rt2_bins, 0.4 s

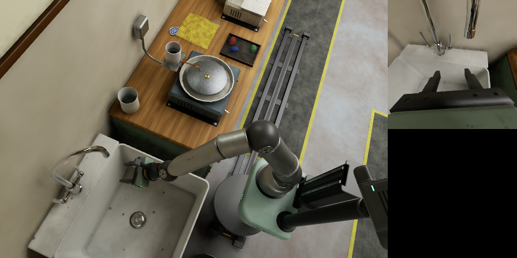R 645 263 1021, 77 21 -61, 26 -96 -1, 60. Base. Camera 378 433 2116, 8 -39 -92, -92 -39 9

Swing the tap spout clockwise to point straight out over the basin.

0 152 105 189 131 116 134 116 128 128 128
